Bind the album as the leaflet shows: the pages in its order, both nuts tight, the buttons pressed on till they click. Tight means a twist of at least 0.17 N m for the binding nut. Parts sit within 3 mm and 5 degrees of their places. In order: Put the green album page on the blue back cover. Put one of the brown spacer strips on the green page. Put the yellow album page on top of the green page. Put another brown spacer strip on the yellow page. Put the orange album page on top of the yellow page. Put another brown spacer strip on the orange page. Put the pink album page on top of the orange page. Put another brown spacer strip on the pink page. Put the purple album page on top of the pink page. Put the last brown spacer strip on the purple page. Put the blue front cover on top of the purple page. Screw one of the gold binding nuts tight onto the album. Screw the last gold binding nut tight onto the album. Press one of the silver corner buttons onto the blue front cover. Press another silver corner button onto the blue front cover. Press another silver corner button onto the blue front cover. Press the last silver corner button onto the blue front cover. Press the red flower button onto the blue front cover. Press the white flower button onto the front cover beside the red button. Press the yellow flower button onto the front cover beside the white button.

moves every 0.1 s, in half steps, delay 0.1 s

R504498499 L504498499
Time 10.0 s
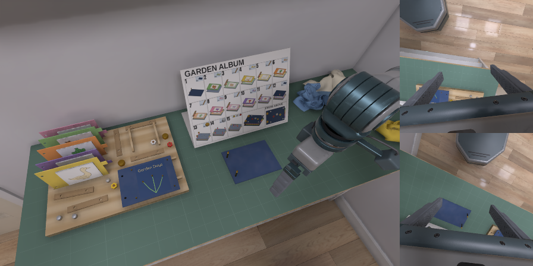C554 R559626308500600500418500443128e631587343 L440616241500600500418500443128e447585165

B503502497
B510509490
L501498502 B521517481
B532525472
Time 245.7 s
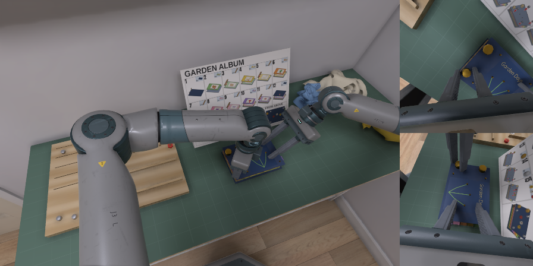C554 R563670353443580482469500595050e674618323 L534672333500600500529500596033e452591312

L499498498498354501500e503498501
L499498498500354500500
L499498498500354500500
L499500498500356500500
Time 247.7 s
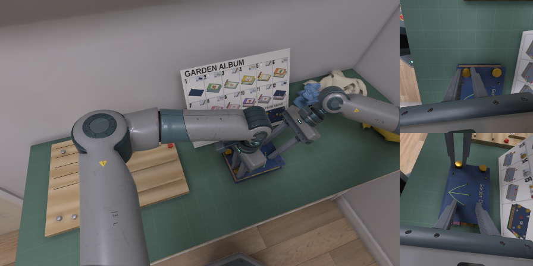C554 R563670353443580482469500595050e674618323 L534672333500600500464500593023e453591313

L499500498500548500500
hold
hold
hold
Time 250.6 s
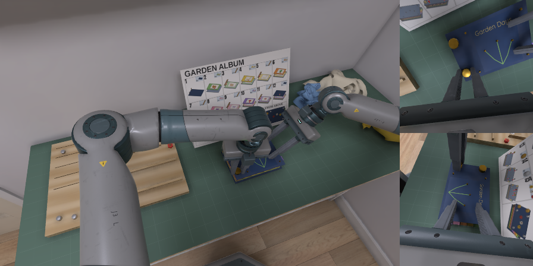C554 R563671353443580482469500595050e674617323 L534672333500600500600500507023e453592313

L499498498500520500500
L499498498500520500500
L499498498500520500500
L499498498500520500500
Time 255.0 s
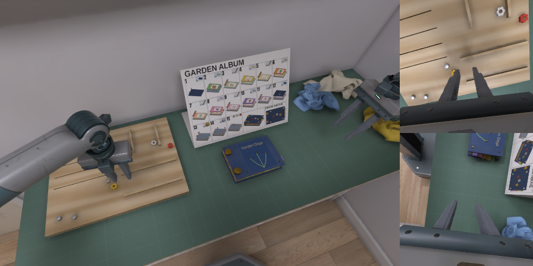C554 R623650360476597492469500595050e694599301 L435667326500600500597500522034e389589254

Re499498503 L446514494e492508480
L474508495
L493500499500498500500
hold
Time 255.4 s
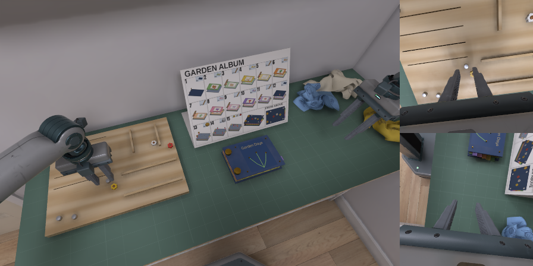C554 R623650360476597492469500595050e694598301 L423669325500600500595500531034e387590248

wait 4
R501498497
hold
hold
R501498497 L500514506500500500496
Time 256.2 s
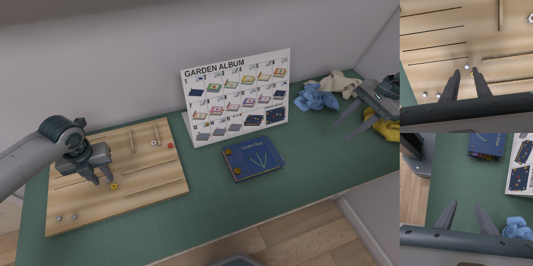C554 R623650360476597492469500595050e695598301 L423669325500600500595500531034e387591248

L499528513
L499540513
L499538507
L500526500
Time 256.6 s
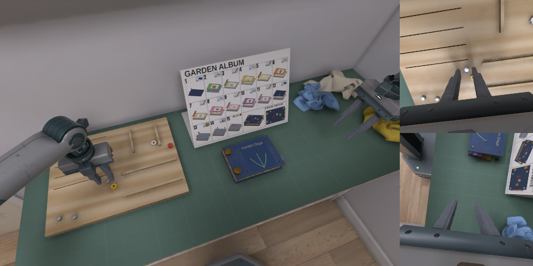C554 R624650360476597492469500595050e695598301 L423673326500600500595500531030e387592250

hold
hold
L499500498
hold
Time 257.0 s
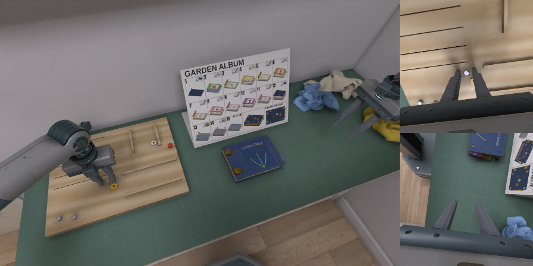C554 R624650360476597492469500595050e695597301 L423676327500600500595500531030e387594250

L499500498500500500470
hold
hold
hold
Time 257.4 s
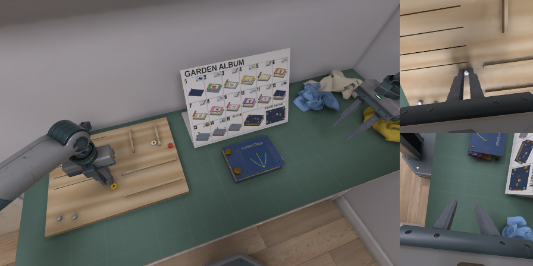C554 R624650360476597492469500595050e695598301 L422676327500600500595500531014e388594250

L499498498
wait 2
L510472498500498500500
L528450500500496500500
L574448503501488502500e517472538
L621466505500480500500e531478567
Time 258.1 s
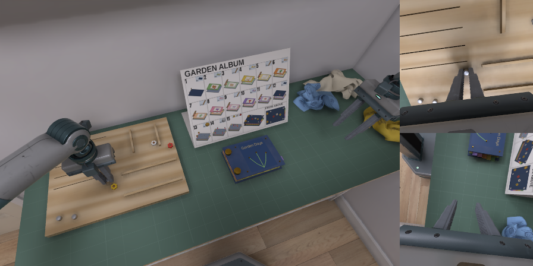C554 R624650360476597492469500595050e695598301 L424673327500600500595500532014e388593250

L658482508500474500500
L672490509500472500500
L673492508499472498500
L673492506499472498500e572496611
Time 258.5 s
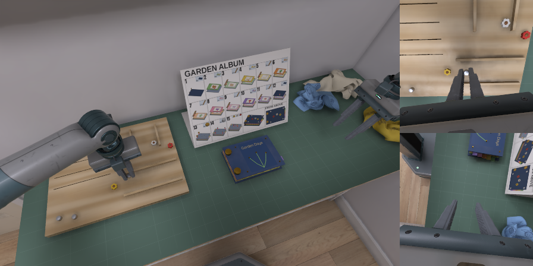C554 R624650360476597492469500595050e695597301 L446669328499600500590501544014e393590262

L673490506499472498500e581492612
L673490506499472498500e596490615
L673492506502470499500
L673492506502470499500
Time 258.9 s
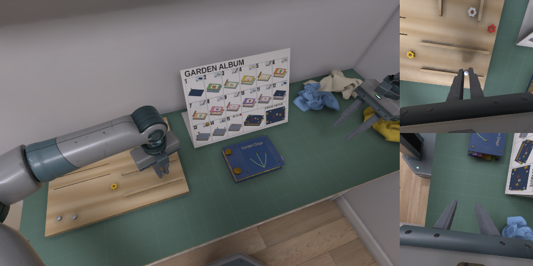C554 R624650360476597492469500595050e695597301 L474668330499600500582501558014e406588281

L673490506502470499500
L673490506499472498500e632496598
L673490508499472498500
L672490509501472497500
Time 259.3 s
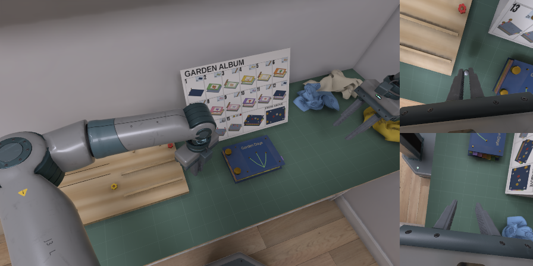C554 R624650360476597492469500595050e695598301 L502667332499600500571501571014e426588298

L671490507501472497500
L664494505502472499500
L633506505502478499500
L596516503502484499500e592510530
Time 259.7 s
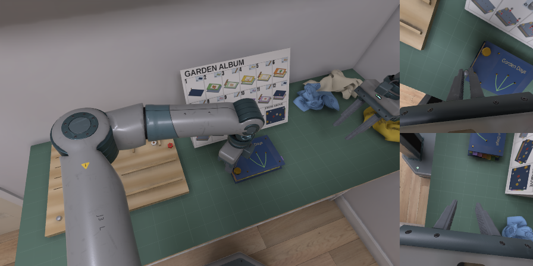C554 R624650360476597492469500595050e695598301 L531665333499600499559501581014e450587311

L552516501
hold
hold
hold
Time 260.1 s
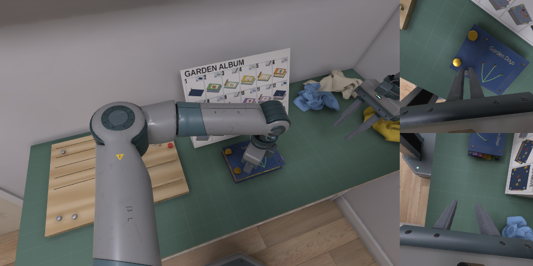C554 R624650360475597492469500595050e695597301 L543668334499600500553500585014e461588315

hold
hold
hold
L497498497
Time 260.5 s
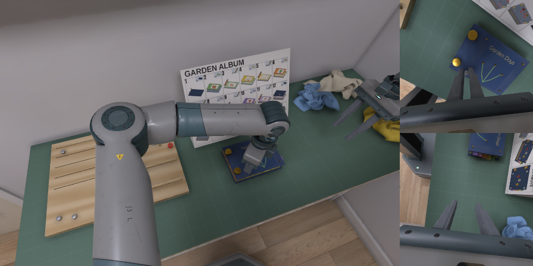C554 R624650360475597492469500595050e695597301 L543668334500600500553500585014e461589315

hold
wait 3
L498500494
L498502490499500498500
L498504490
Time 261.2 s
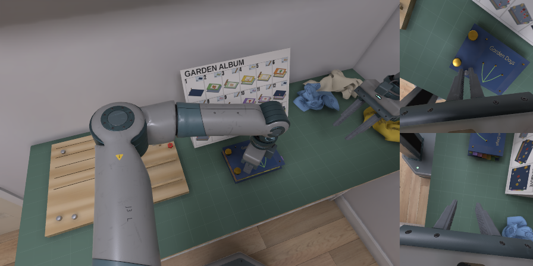C554 R624650360476597492469500595050e695597301 L543668334500600500553500585014e461589315

hold
L499506496
L499508498
L499512498
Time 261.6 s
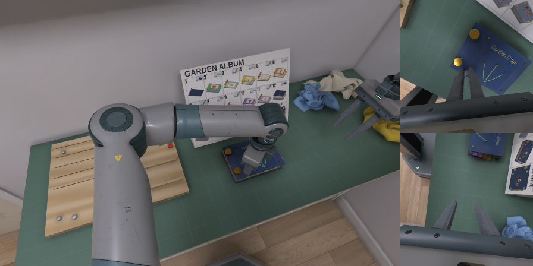C554 R624650360476597492469500595050e695597301 L543669333500600500553500585014e460589315

L499512498
L499512496
L499512496
L499514496
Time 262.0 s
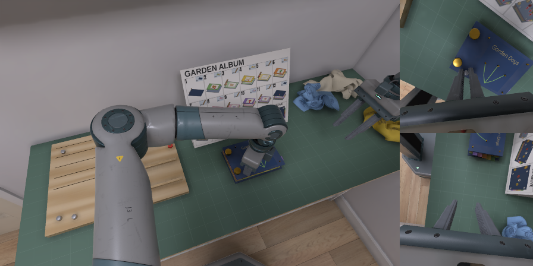C554 R624650360476597492469500595050e695597301 L543671333500600500553500585014e461591315

L499514498
L499498498
hold
hold
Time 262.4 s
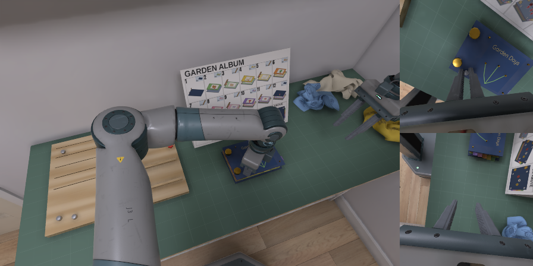C554 R624650360476597492469500595050e695597301 L543672333500600500553500585014e461591315

hold
hold
hold
L497498497500500500514
L497498497500500500510
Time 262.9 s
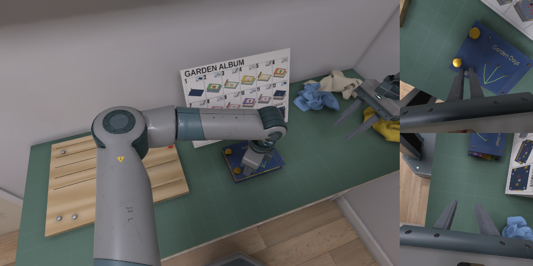C554 R624650360476597492469500595050e695597301 L543672333500600500553500585014e461591315

hold
hold
hold
L494484496
L484460493
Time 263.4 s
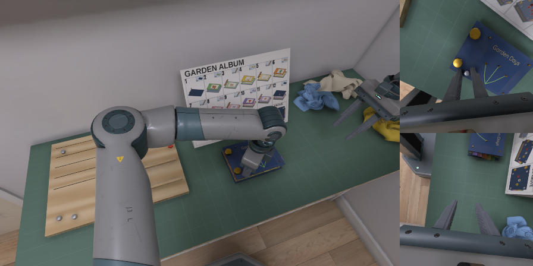C554 R624650360476597492469500595050e695597301 L543672333500600500553500585024e460591315

L449454486
L403466474
L365486464
L344496459500500500510e359494438
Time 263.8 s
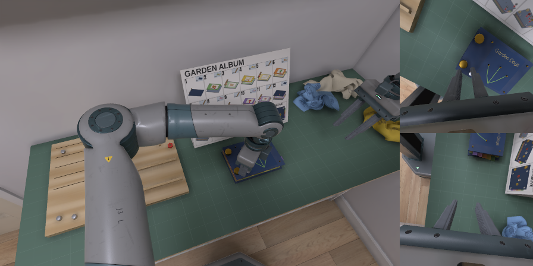C554 R624650360475597492469500595050e695597301 L536666331500600500553500585024e454588313

L338500457e356494426
L338500457e358492415
L338502455
L338502455
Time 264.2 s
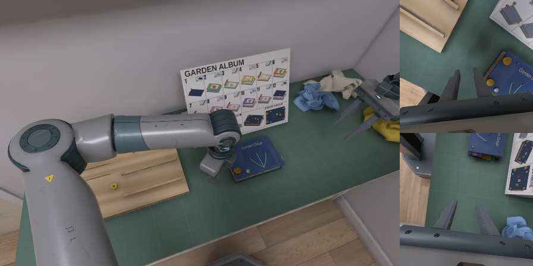C554 R624650360475597492469500595050e695597301 L511666325501600500553499585034e430587301

L336502456
L338502457
L338502457e387502369
L338502457e401500365
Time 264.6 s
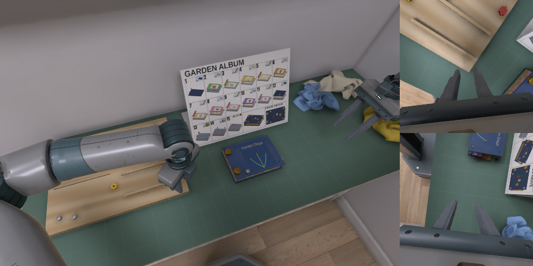C554 R624650360475597492469500595050e695598301 L484666318501600500553499585034e407588282

L338502455e409502358
L338502455e420504355
L337502458
L337502458
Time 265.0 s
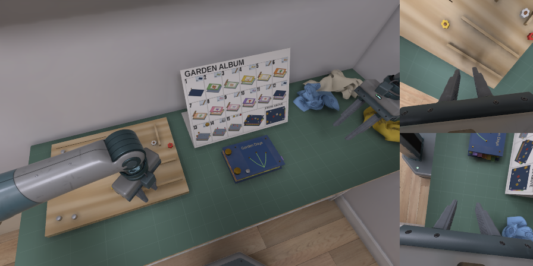C554 R624650360475597492469500595050e695597301 L458667311501600500553500585034e392588259

L338502457
L338500457
L338502457501500502500e472508376
Re497498503 L338502457e482504386
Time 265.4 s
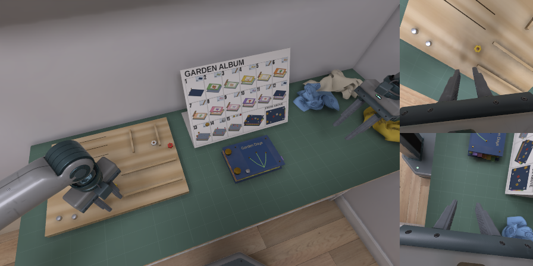C554 R624650360475597492469500595050e695598301 L432667305501600500553500585034e383590235

L359506460
L389514469
L430512481
L461508490
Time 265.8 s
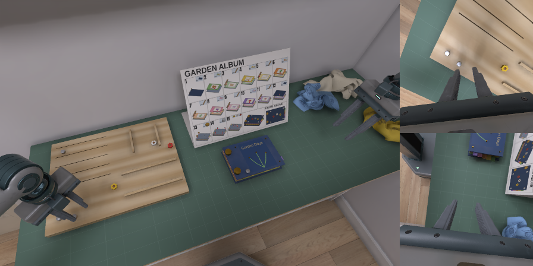C554 R624650360476597492469500595050e695597301 L408668298501600500553499585034e380591218

L485504495
hold
hold
hold
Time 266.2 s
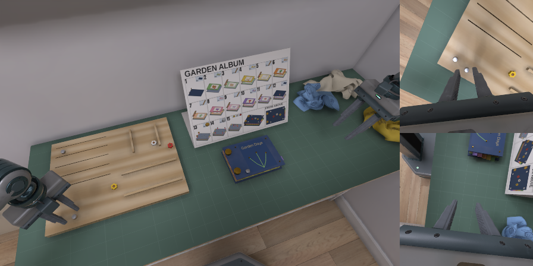C554 R624650360476597492469500595050e695597301 L403670297500600500553500585034e380592216

hold
hold
L504498499
hold
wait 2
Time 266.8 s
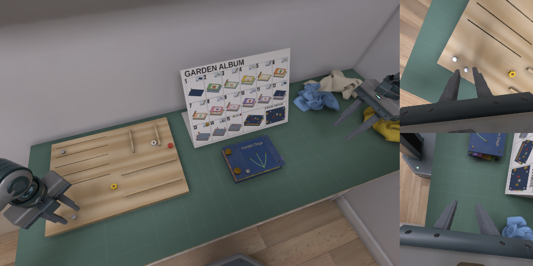C554 R624650360476597492469500595050e695597301 L403670298500600500553500585034e380592216

L502502499500500500496
L501514497
L501528497
L501536497
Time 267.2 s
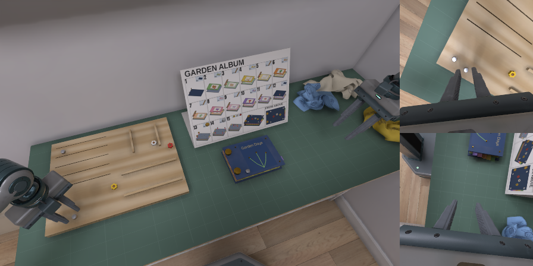C554 R624650360476597492469500595050e695597301 L403671298500600500553500585030e380592216

L501534497
L501522497
hold
hold
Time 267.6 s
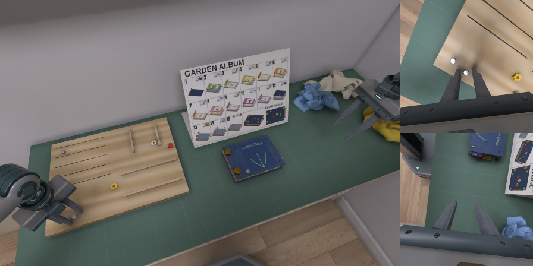C554 R624650360476597492469500595050e695597301 L404676297500600500553500585030e380594217

L499500498
L499500498502500499470
hold
hold
L501498497500500500500
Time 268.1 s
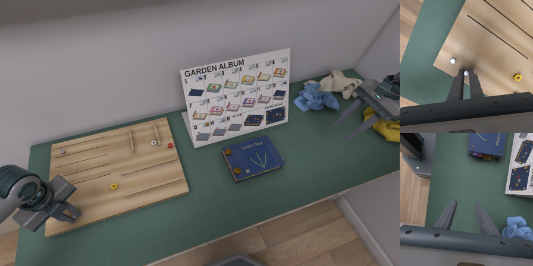C554 R624650360476597492469500595050e695597301 L404677297500600500553500585014e380594216

hold
hold
L500498500
hold
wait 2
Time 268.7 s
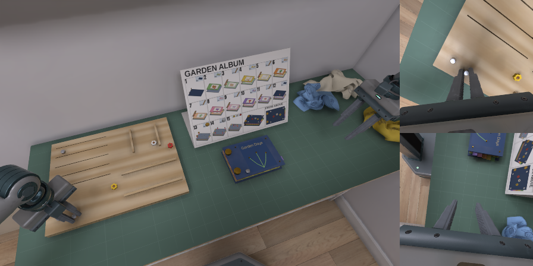C554 R624650360476597492469500595050e695597301 L404677298500600500553500585014e380594217

L515478505500498500500
L536460514500494500500
L575458532500488500500e505480556
L612470548500484500500
L639484561500480500500
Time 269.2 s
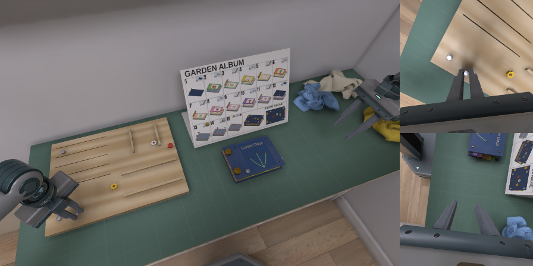C554 R623650360476597492469500595050e695597301 L408672300500600501551499586014e380593220

L650490567499478498500
L652490566499478498500e538490644
L653490566499478498500e549488649
L653488566502478499500e560488650
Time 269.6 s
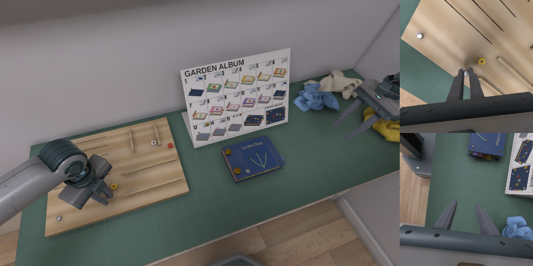C554 R624650360476597492469500595050e695598301 L431670310500600500540500592014e384591240

L653490566502476499500e570492649
L652490566502476499500e580492645
L652492566501476497500
L652490568501478497500
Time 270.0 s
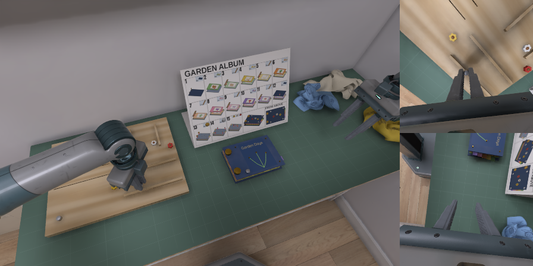C554 R624650360476597492469500595050e695597301 L456669322500600500528500596014e395589265

L653490566501478497500
L652490566502478499500e614496622
L652490566502476499500e624496616
L652490566502476499500e632496609
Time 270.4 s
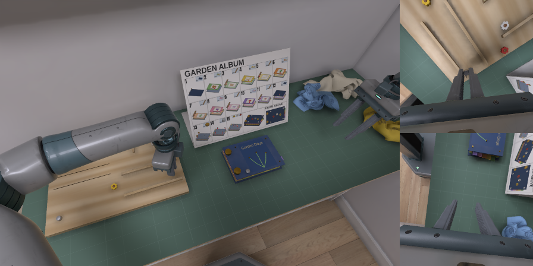C554 R624650360476597492469500595050e695597301 L481667333500600500515500599014e411588286

L652490566502476499500e634498597
L652490566502478499500
L652490566502478499500
L652490566501478497500
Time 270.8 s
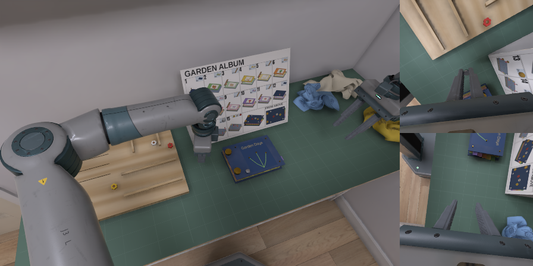C554 R624650360476597492469500595050e695597301 L506666345500600500501500600014e433587303

L644492563501478497500e646502558
L614504549502482499500e620510542
L581516534502488499500e588512527
L542516518e549518515
